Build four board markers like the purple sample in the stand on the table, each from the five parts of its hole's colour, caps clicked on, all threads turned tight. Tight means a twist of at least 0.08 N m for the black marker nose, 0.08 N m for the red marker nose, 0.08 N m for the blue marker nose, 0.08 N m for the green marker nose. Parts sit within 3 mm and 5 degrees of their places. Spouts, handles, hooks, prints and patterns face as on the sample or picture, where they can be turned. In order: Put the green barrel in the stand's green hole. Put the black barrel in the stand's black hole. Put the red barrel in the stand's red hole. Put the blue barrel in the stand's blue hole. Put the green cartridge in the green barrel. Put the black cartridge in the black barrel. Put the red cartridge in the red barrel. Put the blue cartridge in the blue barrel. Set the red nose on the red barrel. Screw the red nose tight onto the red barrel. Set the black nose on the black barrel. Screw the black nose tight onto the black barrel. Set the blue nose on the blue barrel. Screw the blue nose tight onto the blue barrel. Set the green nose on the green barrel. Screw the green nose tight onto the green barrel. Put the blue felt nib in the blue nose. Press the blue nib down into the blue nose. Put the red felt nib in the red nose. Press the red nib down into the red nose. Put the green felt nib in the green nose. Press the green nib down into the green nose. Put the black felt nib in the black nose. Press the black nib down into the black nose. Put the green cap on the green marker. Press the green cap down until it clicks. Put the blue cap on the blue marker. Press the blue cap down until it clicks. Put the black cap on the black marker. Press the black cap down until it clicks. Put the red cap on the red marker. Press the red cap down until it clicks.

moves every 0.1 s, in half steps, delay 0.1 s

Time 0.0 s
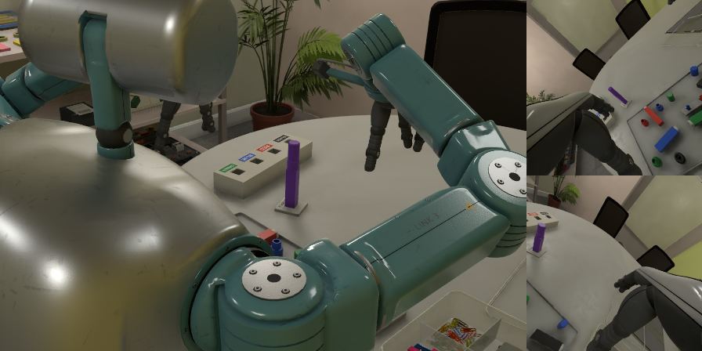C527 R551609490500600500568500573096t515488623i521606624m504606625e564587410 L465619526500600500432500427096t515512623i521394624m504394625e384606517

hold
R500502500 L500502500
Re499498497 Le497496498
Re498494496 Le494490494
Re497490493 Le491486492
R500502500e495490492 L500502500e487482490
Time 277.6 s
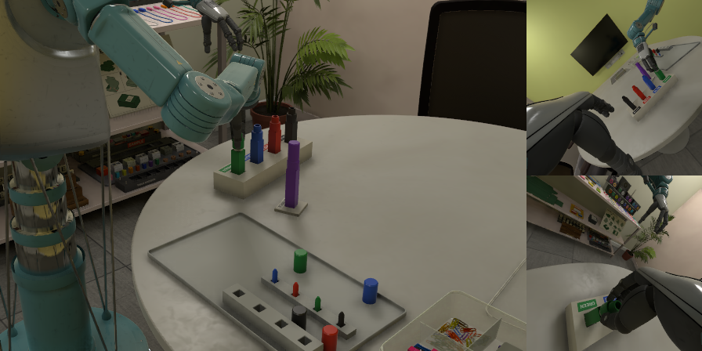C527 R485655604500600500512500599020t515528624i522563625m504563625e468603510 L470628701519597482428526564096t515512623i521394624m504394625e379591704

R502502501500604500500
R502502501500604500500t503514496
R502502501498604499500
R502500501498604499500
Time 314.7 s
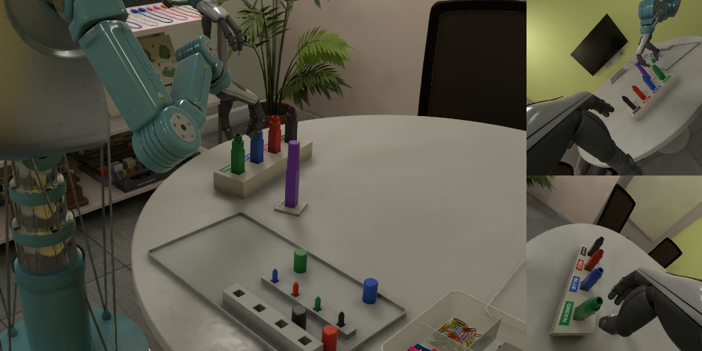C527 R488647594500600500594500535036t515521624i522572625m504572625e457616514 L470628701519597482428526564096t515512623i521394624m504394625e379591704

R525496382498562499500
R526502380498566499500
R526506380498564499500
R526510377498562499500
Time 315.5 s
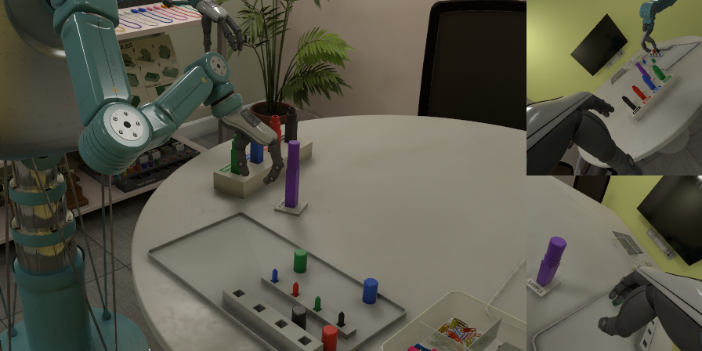C527 R500650539500600501587501450037t515521624i521573625m504572625e437607492 L470628701519597482428526564096t515512623i521394624m504394625e379590704

R525530379498532499500e446488477
R525534382498526499500e452488482
R524544388498520499500e461490488
R522550399498516499500
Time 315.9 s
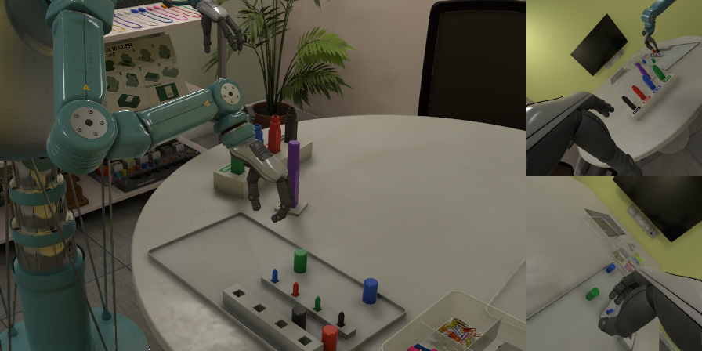C527 R504657518500600500577500436037t515521624i521573625m504572625e427604488 L470628701519597482428526564096t515512623i521394624m504394625e379590704

R516552423498512499500
R511552448
R505544473498504499500
R502532489
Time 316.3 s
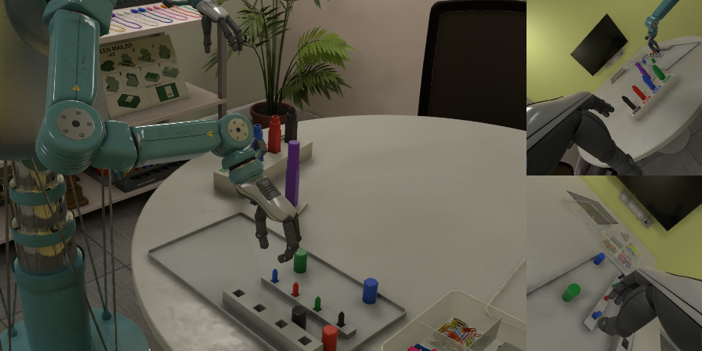C527 R507668505500600500573500432037t515521624i521573625m504572625e424606489 L470628701519597482428526564096t515512623i521394624m504394625e379590704

R501518498
hold
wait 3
Rt500506500i500495500m500495500
hold
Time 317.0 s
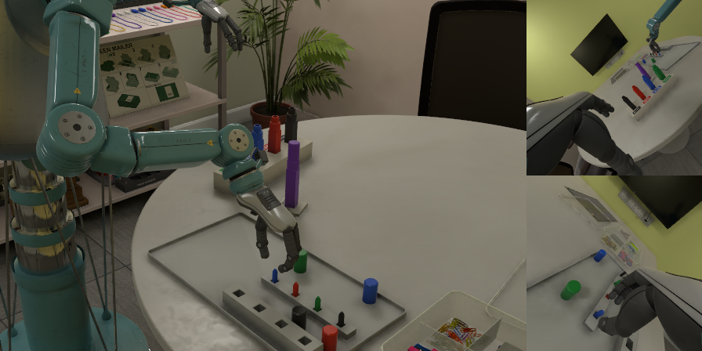C527 R507670505500600499573499432036t515521624i521572625m504572625e424607489 L470628701519597482428526564096t515512623i521394624m504394625e379590704

Rt500505500i500495500m500495500
Rt500501500i500499500m500499500
Rt500506498i500496499m500498499
Rt500502500i500498500m500498500
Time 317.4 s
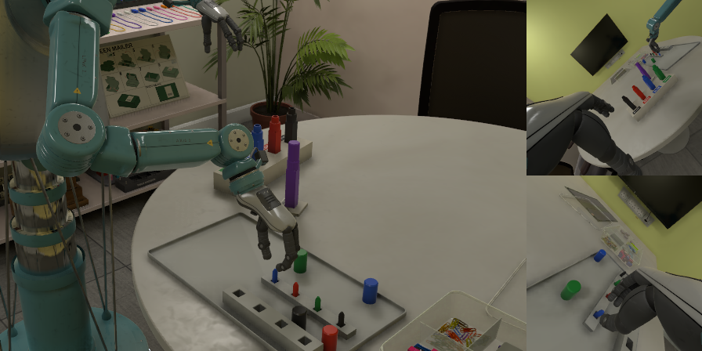C527 R507670505500600499573499432026t515527624i521567625m504567625e424607489 L470628701519597482428526564096t515512623i521394624m504394625e379590704

Rt500503500i500498500m500499500
Rt501508498i500494499m500497499
Rt500501500i500499500m500499500
Rt500504499i500497499m500498500
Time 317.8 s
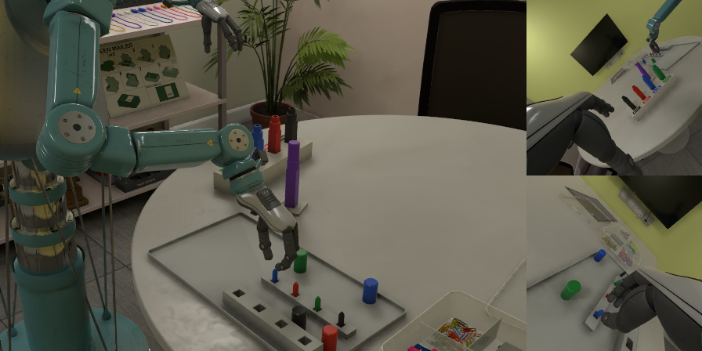C527 R507670505500600499573499432015t516533623i521562625m504564624e424607489 L470628701519597482428526564096t515512623i521394624m504394625e379590704

R500504500t499495502i500503501m500500501
R501512503502500501500
R501520503t500496501
R499524502e503504502
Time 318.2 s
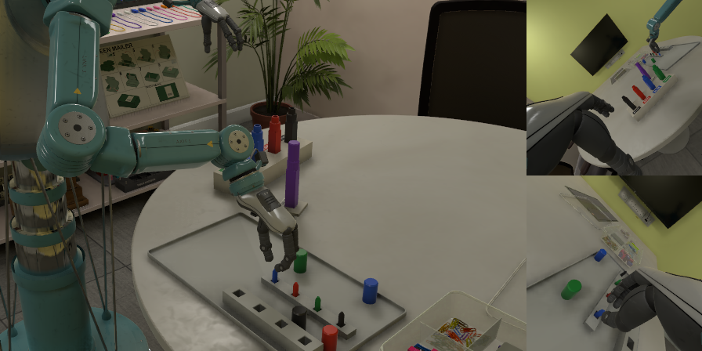C527 R507671505500600500573500431020t515530625i521564625m504564625e424607490 L470628701519597482428526564096t515512623i521394624m504394625e379590704

R500524500
R500520500
R500514500
hold
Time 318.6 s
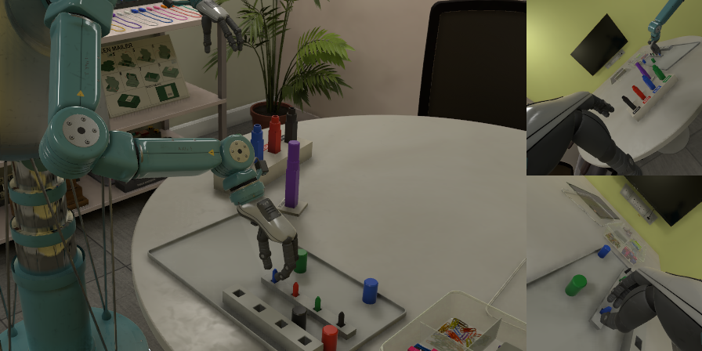C527 R507676505500600500573500432021t515529625i521565626m504564625e425609491 L470628701519597482428526564096t515512623i521394624m504394625e379591704

hold
hold
Rt500506500i500494500m500495500
hold
Rt500506500i500494500m500494500
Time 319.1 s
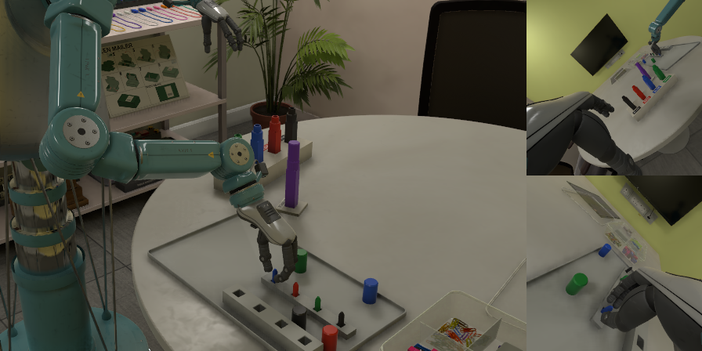C527 R507677505500600500573500432013t515533625i521560626m504561626e425609491 L470628701519597482428526564096t515512623i521394624m504394625e379591704

Rt500505500i500494500m500494500
Rt500505500i500494500m500494500
Rt500505500i500493500m500494500
Rt500502499i500497499m500499499
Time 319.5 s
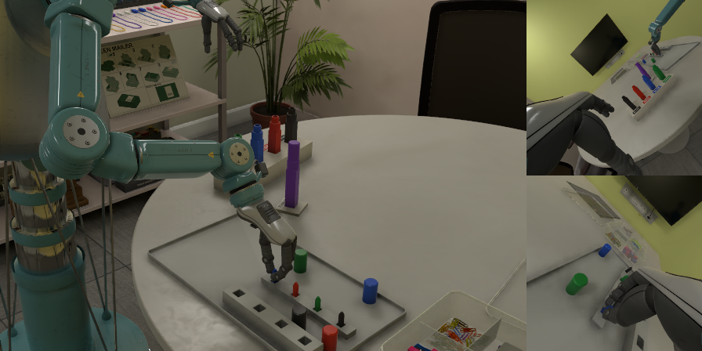C527 R507676505500600500573500432003t515537625i521556627m504554626e425609491 L470628701519597482428526564096t515512623i521394624m504394625e379591704

Rt500506498i500495498m500499499
Rt501509497i500494497
Ri500497498
R500490500i500499498
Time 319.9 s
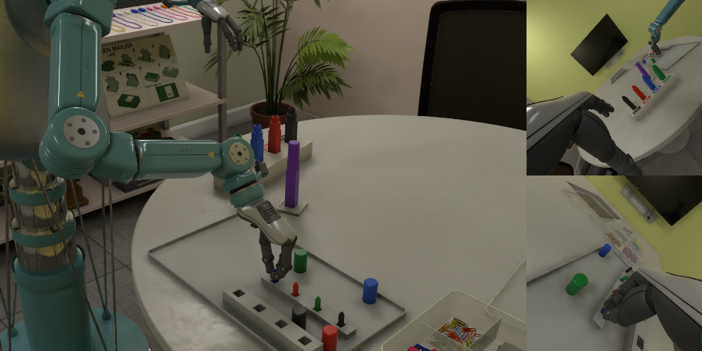C527 R507676505500600500573500432001t514537625i521552626m504554625e425609491 L470628701519597482428526564096t515512623i521394624m504394625e379591704

R500474500
R496452514500494500500i499497497
R490434539500486500500
R480428567499478497500e500476484
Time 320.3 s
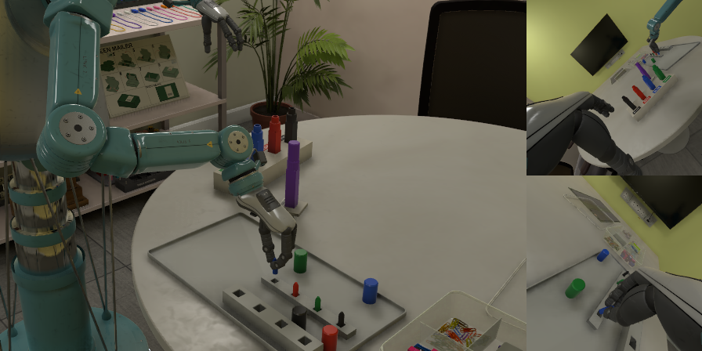C527 R506667509500600500576500435001t515539624i521555625m504554626e424606489 L470628701519597482428526564096t515512623i521394624m504394625e379591704

R472434595499472497500t502507497i499494498m501497498e507482488
R468444614500466500500t503508497i499493498e518492497
R466452620500462500500t503509497i499492497e530500504
R469460624501458498500t502509497e544502508
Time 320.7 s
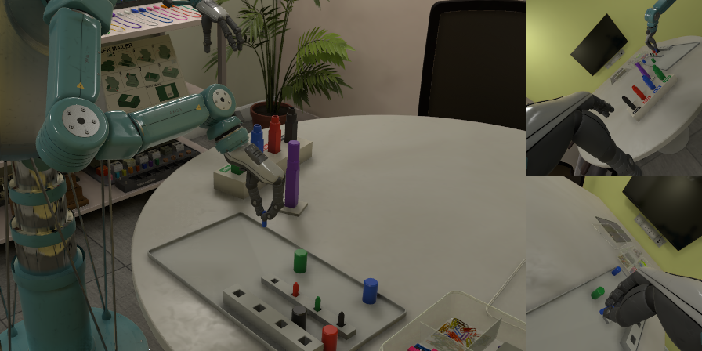C527 R499653535502600500591498459001t516539624i521555625m504554625e428603488 L470628701519597482428526564096t515512623i521394624m504394625e379590704

R471466628501456498500i500492497e559506515
R477468629501454498500e572510528
R482470630501454498500e580518542
R490472632501454498500
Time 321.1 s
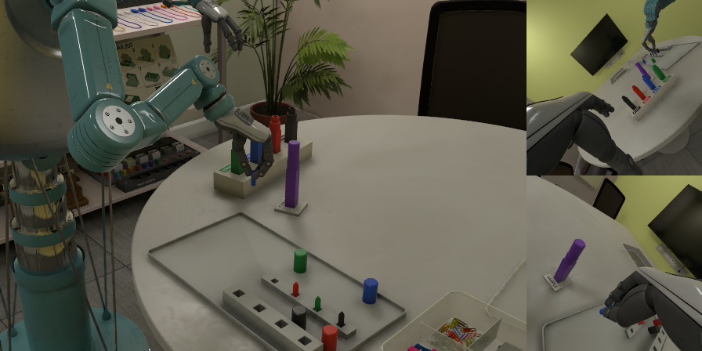C527 R494647559504600500599497487000t516539624i522554625m504554625e442606493 L470628701519597483428526564096t515512623i521394624m504394625e379591704

R496474633501454498500
R502476635501454498500
R506480635501456498500
R511482636501460498500
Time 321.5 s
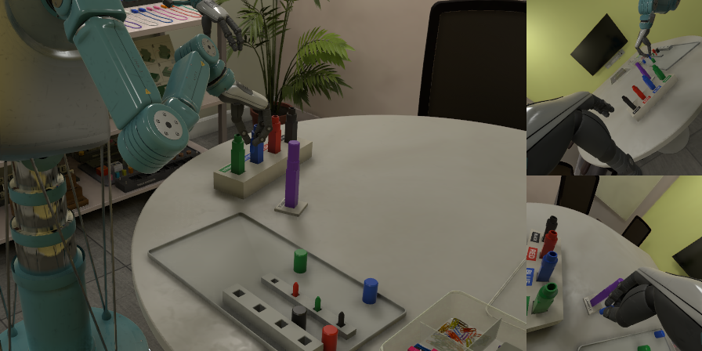C527 R494642587505600501598495519000t516539624i522554625m504554625e457614511 L470628701519597483428526564096t515512623i521394624m504394625e379591704

R512486634501464498500
R509490623501468498500
R506494602501476498500
R502500577503484499500
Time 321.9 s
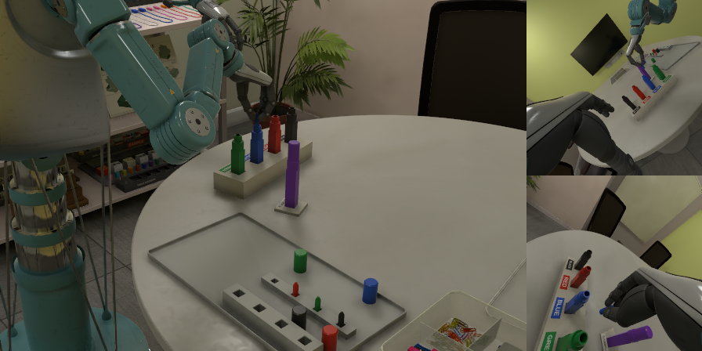C527 R496640612506600502591494541000t516539624i522554625m504554625e464620533 L470628701519597483428526564096t515512623i521394624m504394625e379591704

R502508550502490501500t502508498i499494498m500498499
R499510528502494501500t502506498
R500506512
Ri499494498
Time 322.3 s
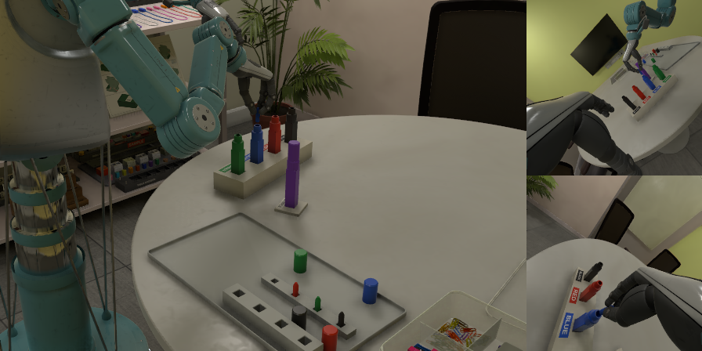C527 R496641620505600503589494545001t516538624i521555626m504554625e465621538 L470628701519597482428526564096t515512623i521394624m504394625e379591704

hold
hold
hold
R499502502497500498500
R499506502489500495500
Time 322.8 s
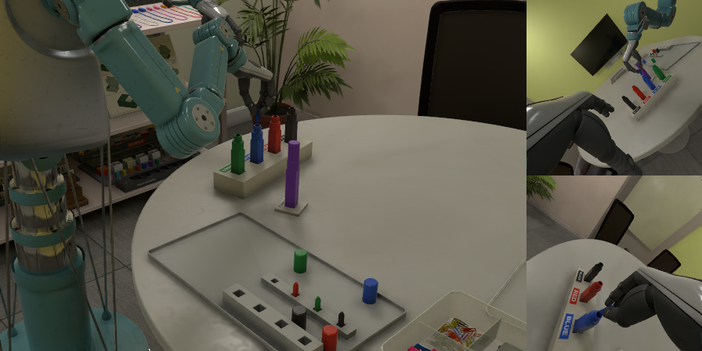C527 R496641619506600503589494545001t516538624i521555626m504554625e465621539 L470628701519597482428526564096t515512623i521394624m504394625e379591704

R498508503489500495500
R499506502494500499500
R500508500
R500510500
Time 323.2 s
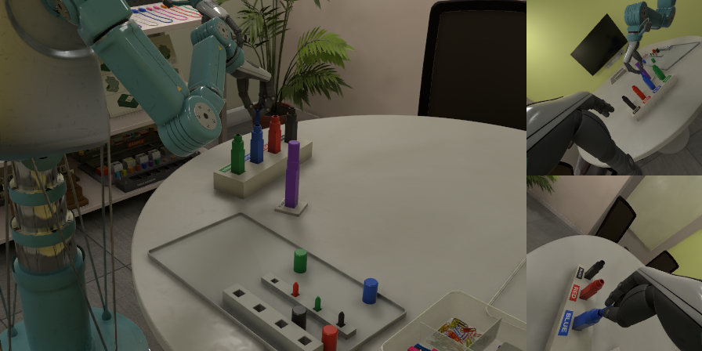C527 R496643620508600497589495546001t516538624i521555626m504554625e465621541 L470628701519597482428526564096t515512623i521394624m504394625e379591704

R500510500
R500510500
R500510500
hold
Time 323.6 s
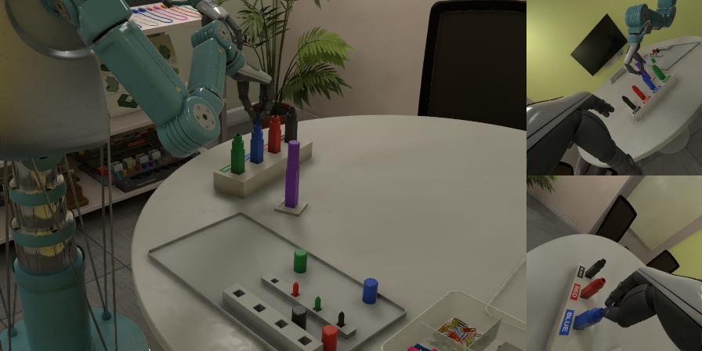C527 R496645620508600497589495546001t516538624i521555626m504554625e464621540 L470628701519597482428526564096t515512623i521394624m504394625e379591704

Rt501508498i499493497
Rt501509497i499492497
hold
Rt501505499i500496499m500499500
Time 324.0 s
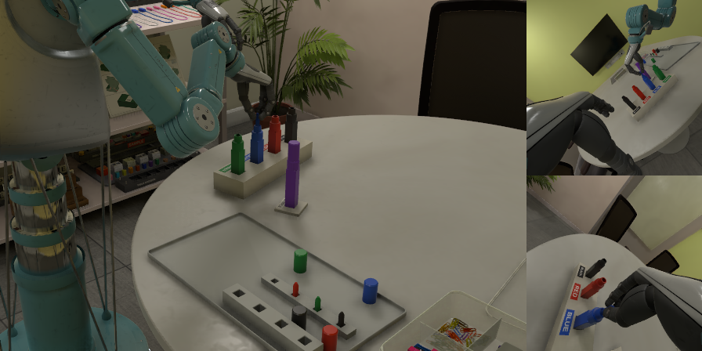C527 R496645620508600497589494546000t515539624i521554625m504554625e464621540 L470628701519597482428526564096t515512623i521394624m504394625e379591704

R498502499t500499500i501500500m500499500
Ri500501500m500501500
R500504500t500498500i500502500m500502500
R501496498t500498500i499502500m500503500
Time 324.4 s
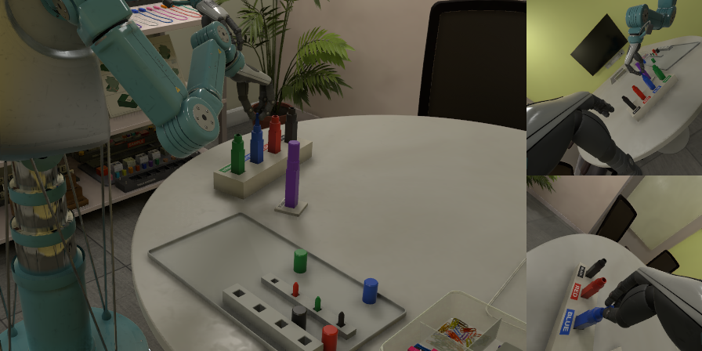C527 R496645620508600497589495546004t515537624i521556626m504555625e464621540 L470628701519597482428526564096t515512623i521394624m504394625e379591704

R500480500t500497500i500503500m500504500
R500468500t500493500i500509499m500509500
R500464500i500509499m500510500
R500472500i500508499m500509500
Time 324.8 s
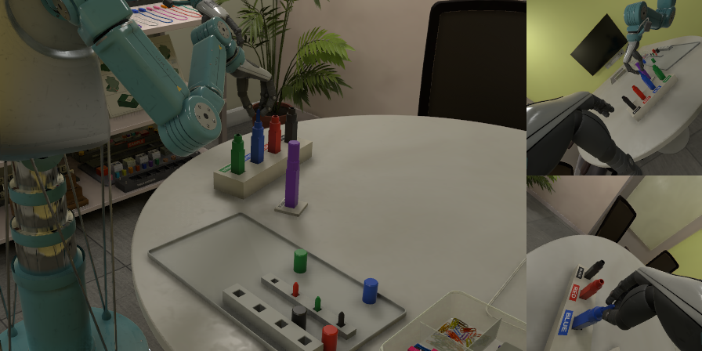C527 R496641620507600497589495546015t515532624i521562625m504562625e466620542 L470628701519597482428526564096t515512623i521394624m504394625e379591704

Ri500502500m500502500
R500498500i500499500
Ri500497501m500498501
hold
